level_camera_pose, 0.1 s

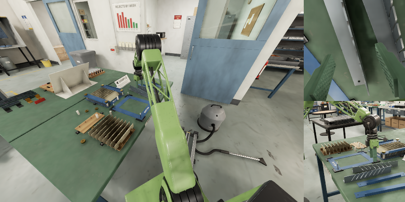R -135 547 1000, 0 100 0, 61 0 79, 64. Base. Camera 628, 0 60 80, 100 0 0
R466637500500600500561500579064 B500500500

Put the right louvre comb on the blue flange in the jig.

R465639501500600500560500580024
